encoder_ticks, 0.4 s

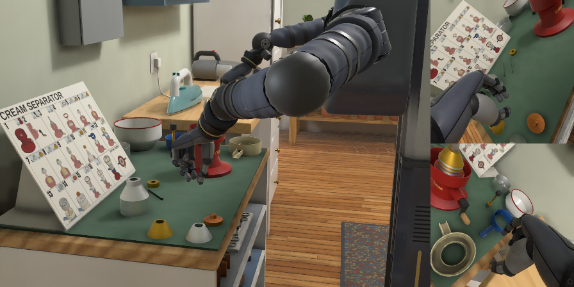R joints 92 99 -106 119 85 -41 -4, 425 -412 159, 0 -1 -100, 92 40 0, 37, tips 15 11 125, 15 83 126, 7 43 74, -10 40 66, -21 39 60. L joints 70 74 -97 135 38 -44 46, 414 199 114, 4 -3 -100, -83 56 -5, 14, tips 15 -32 124, 24 -62 125, 6 -62 125, -10 -40 66, -21 -39 59. Torso joints 708. Base. Camera 156 1319 517, 18 -95 -27, -98 -19 0
3095,3180,844,3403,3015,1583,1998,37,15,11,125,15,83,126,7,43,74,-10,40,66,-21,39,60,2843,2888,946,3585,2482,1551,2567,14,15,-32,124,24,-62,125,6,-62,125,-10,-40,66,-21,-39,59,708,0,0,2048

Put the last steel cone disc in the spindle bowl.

3095,3179,844,3401,3015,1583,1997,37,15,11,125,16,83,126,7,44,73,-10,40,66,-21,40,59,2804,3006,917,3531,2525,1688,2447,14,15,-33,124,24,-61,125,6,-62,125,-10,-40,66,-21,-39,59,708,0,0,2048
